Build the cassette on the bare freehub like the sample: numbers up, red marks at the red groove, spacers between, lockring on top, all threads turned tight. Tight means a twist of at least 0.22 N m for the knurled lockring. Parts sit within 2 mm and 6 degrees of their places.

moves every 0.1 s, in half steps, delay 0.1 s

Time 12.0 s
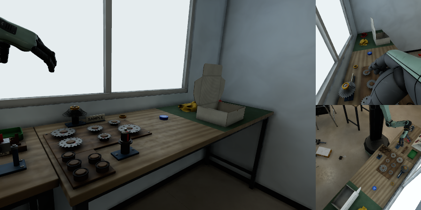C513 R388503405473571565592500539115t519487648i527625649m505626650r484626645e420515298

hold
R500500486500498500500
R501500464500496500500
R501500439500494500500
R502500417500492500500
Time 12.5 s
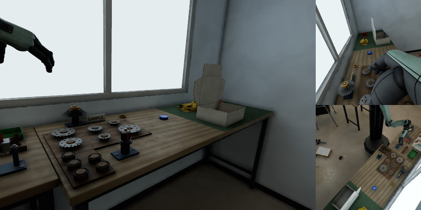C513 R388503399471571564591500541115t519487648i527625649m505626650r484626645e421517296

R504500404500492500500
R503500399500492500500
R503502401500490500500
R502502407498490500500
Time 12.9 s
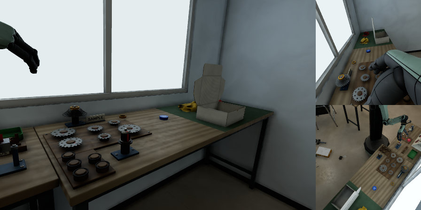C513 R389503378467571563588500547115t519487648i527625649m505626650r484626645e428522283

R501502423498492500500
R502500444
R501500466498498500500
R500500488500498500500
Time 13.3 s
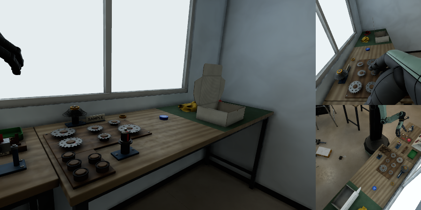C513 R390503362464571561586500551115t519487648i527625649m505626650r484626645e435525273

R498502500
hold
hold
B500500498
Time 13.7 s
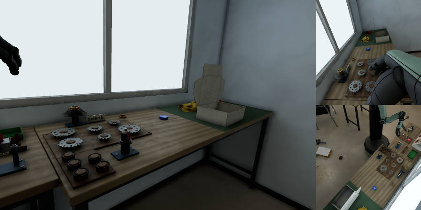C513 R389503362464571561586500551115t519487648i527625649m505626650r484626645e435525272

B500500494
B500500488
B500500481
B500500475
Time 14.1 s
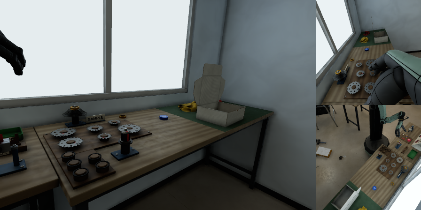C513 R392503363466571562587499549115t519487648i527625649m505626650r484626645e436525273

R502500500 B500500469
B500500464
R502500500 B500500460
B500500455
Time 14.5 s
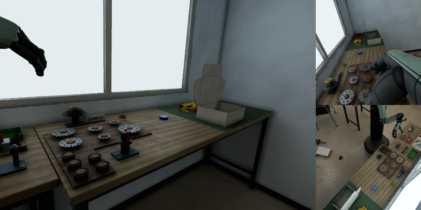C513 R405503368472571565592500540115t519487648i527625649m505626650r484626645e439525274

B500500450
B500500446
R502500500 B500500443
B500500440
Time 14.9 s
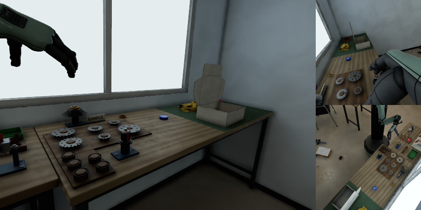C513 R426503374483571568597500525115t519487648i527625649m505626650r484626645e444525275

B500500437
B500500435
B500500434
B500500432
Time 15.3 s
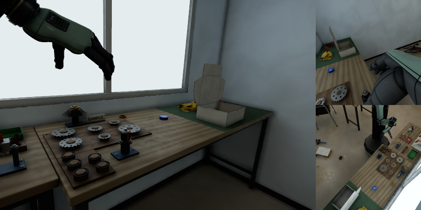C513 R452503376496571570600500506115t519487648i527625649m505626650r484626645e450525276

B500500432
B500500432
B500500434
B500500435
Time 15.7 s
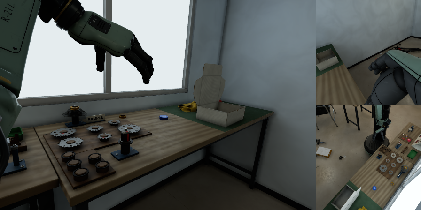C513 R480503373511571570599500485115t519487648i527625649m505626650r484626645e457525275

B500500436
B500500438
B500500441
B500500445
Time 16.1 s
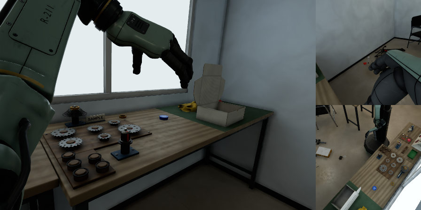C513 R505503365525571566594500465115t519487648i527625649m505626650r484626645e463525273

B500500449
B500500453
B500500457
B500500462
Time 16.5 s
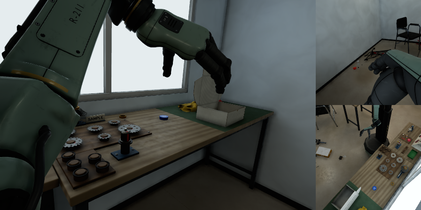C513 R523503355535571561587500451115t519487648i527625649m505626650r484626645e468525271

B500500468
R499500502 B500500473
B500500479
B500500485
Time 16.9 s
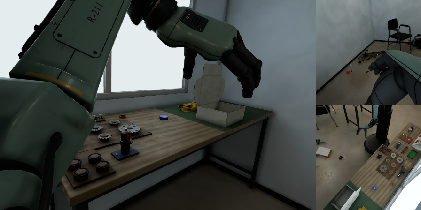C513 R534503347540571558582500443115t519487648i527625649m505626650r484626645e471525269

R499500502 B500500491
hold
hold
hold
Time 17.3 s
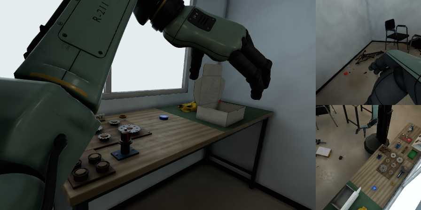C513 R536503345542571557581500441115t519487648i527625649m505626650r484626645e472525268

B501500500
B505500501
B510500503
B514500505
B518500507
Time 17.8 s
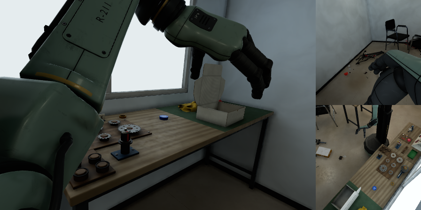C513 R537503347542571557581499441115t519487648i527625649m505626650r484626645e473525269

B523500508
B528500509
B532500511
B536500513
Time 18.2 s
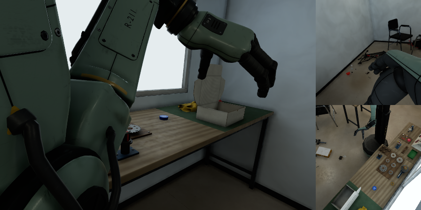C513 R543503353540571558582499443115t519487648i527625649m505626650r484626645e482525275

B540501514
B543501515
B546501514
B549501515
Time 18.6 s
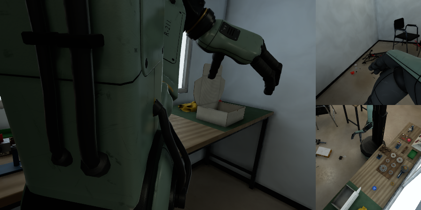C513 R554503366538571560585500447115t519487648i527625649m505626650r484626645e495525284

B553501516
B556501517
B558501518
B559501519
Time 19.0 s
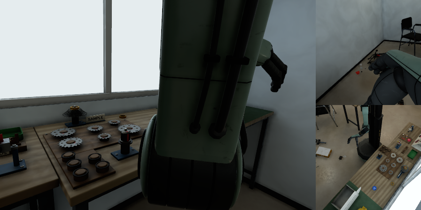C513 R568503383535571562587500451115t519487648i527625649m505626650r484626645e514525298

B561501520
B563501521
B564501521
B565501521
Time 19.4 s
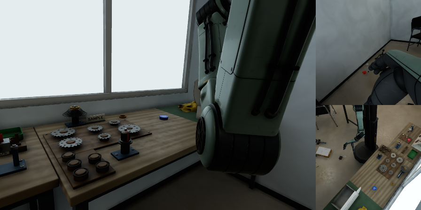C513 R583503403531571564590500457115t519487648i527625649m505626650r484626645e534525316

R499500501 B565502522
B565502522
B565501520
R500500500 B565501519
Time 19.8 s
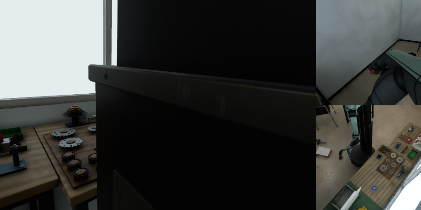C513 R597503427526571566593500463115t519487648i527625649m505626650r484626645e554525336

B563502521
B562502521
B561501518
B559501517
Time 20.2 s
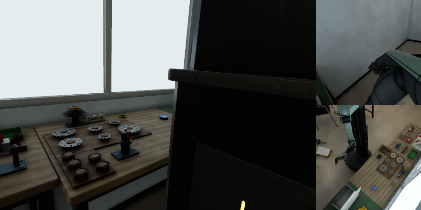C513 R609503450522571567595500470115t519487648i527625649m505626650r484626645e572525357

B557501519
B554501518
B551501516
B548501515
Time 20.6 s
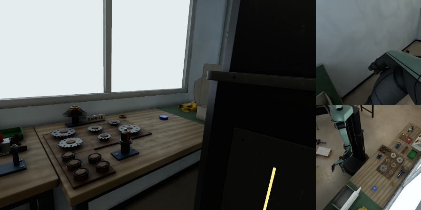C513 R620503472518571568597500475115t519487648i527625649m505626650r484626645e588525376

B546501515
B542501513
B538501512
B534501510
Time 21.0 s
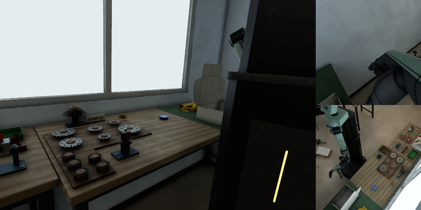C513 R626503490515571569598500480115t519487648i527625649m505626650r484626645e599525393

B530501509
B526500507
B521500505
B517500506
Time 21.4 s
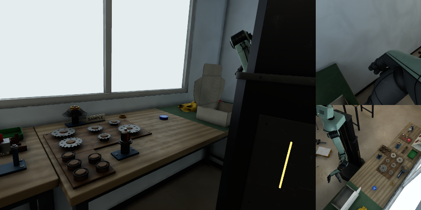C513 R631503502513571569598500482115t519487648i527625649m505626650r484626645e607525404

B512500506
B508500504
hold
B500500505
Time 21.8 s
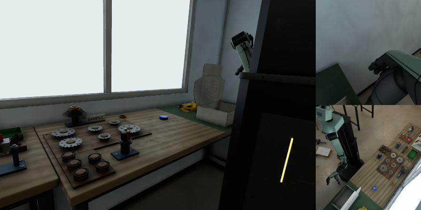C513 R633503507512571569599500484115t519487648i527625649m505626650r484626645e610525409

B499500511
B500500518
R500500500 B500500524
B500500531
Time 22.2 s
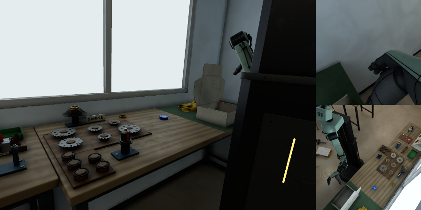C513 R629503507510571570599500486115t519487648i527625649m505626650r484626645e609525409

B500500537
R497500499 B500500542
B500500547
B500500552
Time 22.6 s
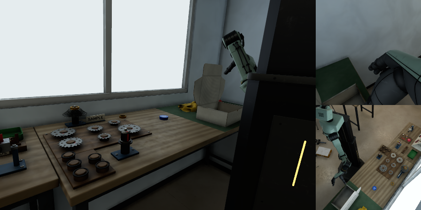C513 R614503510502571571600500497115t519487648i527625649m505626650r484626645e605525410

B500500557
B500500560
B500500562
B500500564
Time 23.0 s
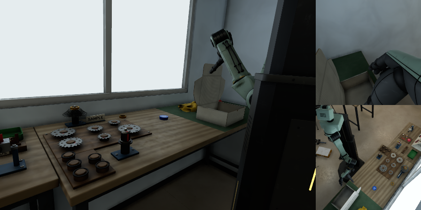C513 R591503510490571570599500515115t519487648i527625649m505626650r484626645e599525410

B500500566
B500500567
B500500567
B500500566
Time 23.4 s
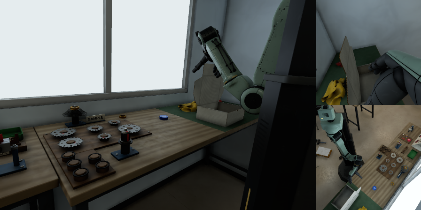C513 R564503505476571566594499534115t519487648i527625649m505626650r484626645e593525409

B500500564
B500500561
B500500558
B499500554
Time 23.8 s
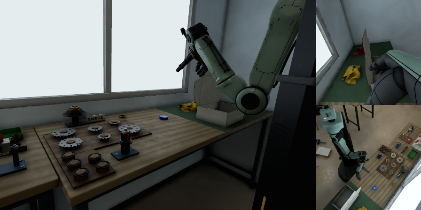C513 R539503495463571560585499553115t519487648i527625649m505626650r484626645e587525406

B499500550
B500500546
B500500540
B500500534
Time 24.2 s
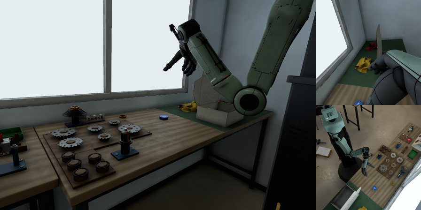C513 R521503483454571554576499565115t519487648i527625649m505626650r484626645e582525403

B500500527
B500500521
R502500501 B500500514
B500500507
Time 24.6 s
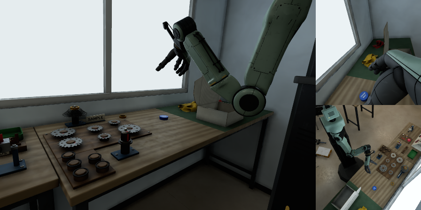C513 R512503476450571549570499572115t519487648i527625649m505626650r484626645e580525401

R501500503
hold
hold
hold
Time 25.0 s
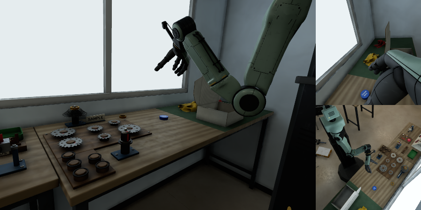C513 R511503475449571549569500573115t519487648i527625649m505626650r484626645e580525401

R500502500
R500510500e500510500
R500526500e500526500
R500540500e503538499
R500548500e505542498
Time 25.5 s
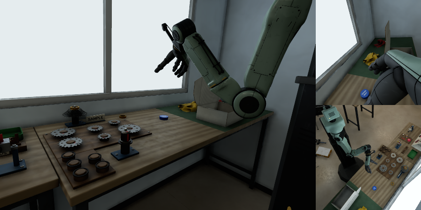C513 R511506475449571549569500573115t519487648i527625649m505626650r484626645e580527401

R500548500e505542498
R500544500e503540499
R500538500e500540500
R500536500e497540501
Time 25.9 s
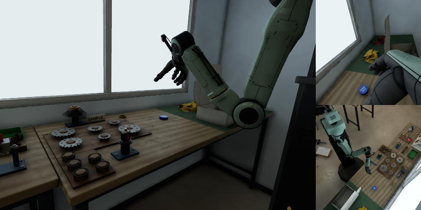C513 R511517475449571549569499573115t519487648i527625649m505626650r484626645e581537401

R500534500e495540502
R500526500e489538504
hold
hold
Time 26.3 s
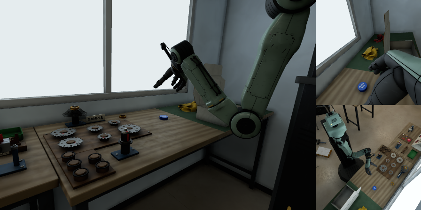C513 R511524475449571549569500573115t519487648i527625649m505626650r484626645e580546401

hold
hold
hold
hold
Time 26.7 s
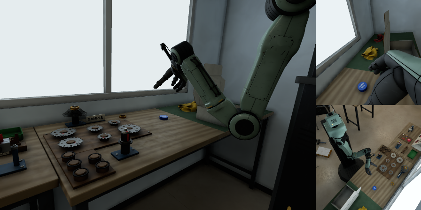C513 R511524475449571549569500573115t519487648i527625649m505626650r484626645e580546401

Rr500498500
Ri502500500m501500500r500477500
Ri503500500m502500500r501439484
Rm503500500r502427449
Rr502451438
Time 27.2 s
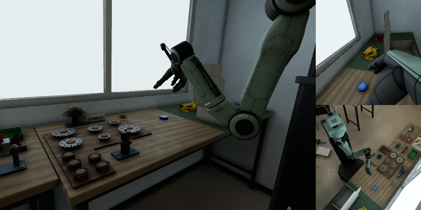C513 R511524475449571549569500573115t519487648i530625649m507626650r484581639e580546401

Rr502484453
Rr501498484
Rr501500494
R500502500
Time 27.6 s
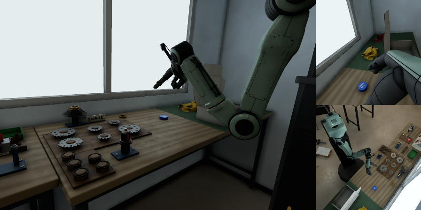C513 R511524475449571549569500573115t519487647i530625649m508626650r487548582e580546401

R493508497500494500500
R485514493501486498500
R478520490502478496500
R471526487500472496500
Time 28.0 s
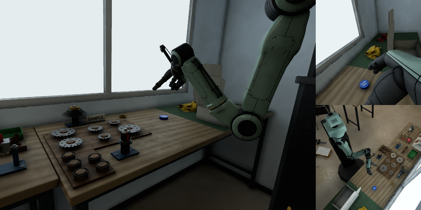C513 R509527474446571545563498578115t519487647i530625649m508626650r487548579e582546400

R467530485500468496500
R465530484502466496500
R466530483502466496500
R464530482501466498500
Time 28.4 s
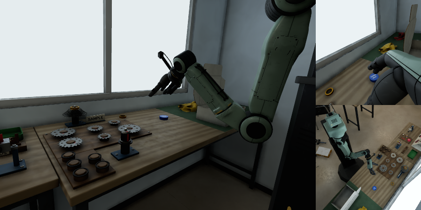C513 R501533470440573531542496591115t519487647i530625649m508626650r487548579e588547398

R464532482501466498500
R464532482502466496500
R465530480500466496500
R466530478500466496500
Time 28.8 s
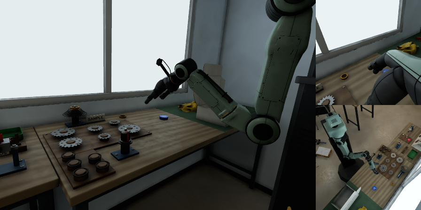C513 R493541465436575516517494598115t519487647i530625649m508626650r487548579e594547396

R466530478502466496500
R464530477502466496500
R466532478502468496500
R469534477501468498500
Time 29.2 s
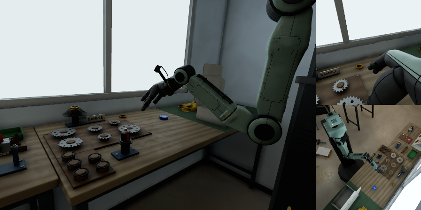C513 R485548459437578500491493599115t519487647i530625649m508626650r487548579e595547396

R473542481501474498500
R482548487501482498500
R491544491500490500500
R497538497
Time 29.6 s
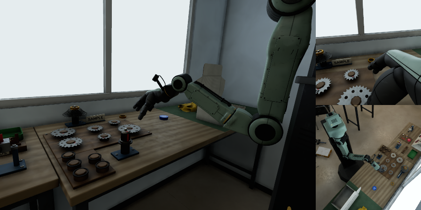C513 R480557455439579490474493596115t519487647i530625649m508626650r487548579e596547395

R500522500
hold
hold
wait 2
R486516496
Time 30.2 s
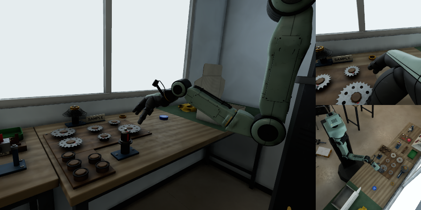C513 R480561455439579489474493596115t519487647i530625649m508626650r487548579e598547394

R470532493
R462540492
R464540493
R472534494
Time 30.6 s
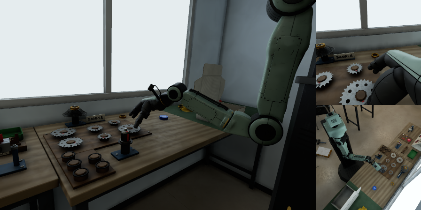C513 R474567454439579489474493596115t519487647i530625649m508626650r487548579e595547395

R484526497
R493522497
R497522497
R501518494
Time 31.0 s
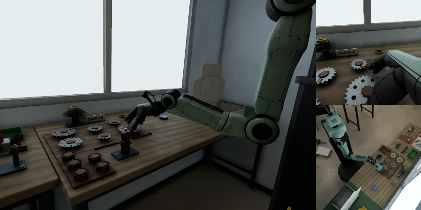C513 R470574453439579489474493596115t519487647i530625649m508626650r487548579e593547396

R501512492
R502506495
hold
hold
